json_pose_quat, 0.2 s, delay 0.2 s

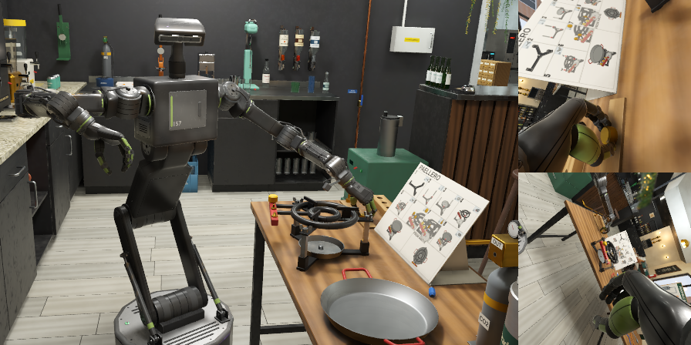R 403 -427 313, 42 2 -91, 15 98 9, 27, tips 15 26 125, 21 68 126, 4 68 125, -13 69 122, -27 70 109. L 566 509 26, -1 35 -94, -98 -18 -5, 24, tips 15 -27 124, 24 -65 126, 6 -66 125, -10 -40 63, -21 -39 57. Base. Camera 1729 -1022 734, -73 62 -28, 64 77 5
{"right": {"position": [0.403, -0.427, 0.313], "rotation": [0.212, 0.085, 0.973, 0.029], "gripper": 0.027, "thumb": [0.015, 0.026, 0.125], "index": [0.021, 0.068, 0.126], "middle": [0.004, 0.068, 0.125], "ring": [-0.013, 0.069, 0.122], "little": [-0.027, 0.070, 0.109]}, "left": {"position": [0.566, 0.509, 0.026], "rotation": [0.132, -0.758, 0.627, 0.117], "gripper": 0.024, "thumb": [0.015, -0.027, 0.124], "index": [0.024, -0.065, 0.126], "middle": [0.006, -0.066, 0.125], "ring": [-0.010, -0.040, 0.063], "little": [-0.021, -0.039, 0.057]}, "base": [0.000, 0.000, 0.000]}

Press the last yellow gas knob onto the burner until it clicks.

{"right": {"position": [0.404, -0.427, 0.313], "index": [0.021, 0.069, 0.125]}, "left": {"gripper": 0.009, "thumb": [0.017, -0.053, 0.115], "index": [0.022, -0.051, 0.120], "middle": [0.006, -0.053, 0.119], "ring": [-0.010, -0.040, 0.058], "little": [-0.021, -0.040, 0.053]}}
